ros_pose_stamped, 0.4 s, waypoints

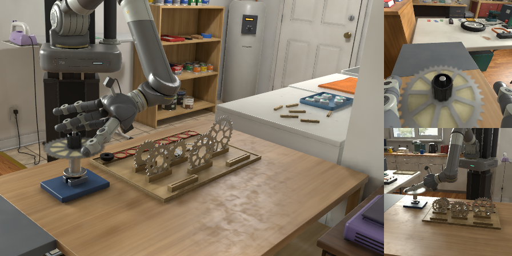R 694 4 139, 32 -86 -39, -94 -35 1, 152, tips 0 -92 176, 30 124 157, 0 90 178, -30 124 157. Base. Camera 1738 -2 529, -91 27 -32, 26 96 7
pose: {position: {x: 0.6937, y: 0.0042, z: 0.1388}, orientation: {x: 0.686, y: -0.476, z: 0.450, w: 0.316}}
gripper: {position: 0.1523}
thumb: {thumb_x: 0.0000, thumb_y: -0.0924, thumb_z: 0.1760}
index: {index_x: 0.0303, index_y: 0.1240, index_z: 0.1572}
middle: {middle_x: 0.0000, middle_y: 0.0905, middle_z: 0.1779}
ring: {ring_x: -0.0303, ring_y: 0.1240, ring_z: 0.1572}
base: {forward: 0.0000, left: 0.0000, turn_left: 0.000}

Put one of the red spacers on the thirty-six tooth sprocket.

pose: {position: {x: 0.6930, y: 0.0056, z: 0.1488}, orientation: {x: 0.686, y: -0.476, z: 0.450, w: 0.316}}
gripper: {position: 0.1367}
thumb: {thumb_x: 0.0000, thumb_y: -0.0804, thumb_z: 0.1759}
index: {index_x: 0.0303, index_y: 0.1249, index_z: 0.1564}
middle: {middle_x: 0.0000, middle_y: 0.0772, middle_z: 0.1779}
ring: {ring_x: -0.0303, ring_y: 0.1249, ring_z: 0.1564}
base: {forward: -0.0001, left: 0.0000, turn_left: 0.000}
